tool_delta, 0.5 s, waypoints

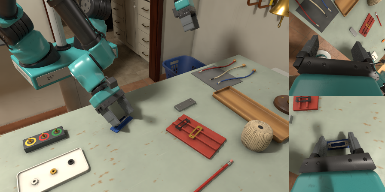R -74 450 477, 62 64 -45, -58 -1 -82, 60. L 187 269 797, 35 83 -44, -41 -29 -86, 94. Camera 1289, 0 61 79, 100 0 0

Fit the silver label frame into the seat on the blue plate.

R497500502500500500497
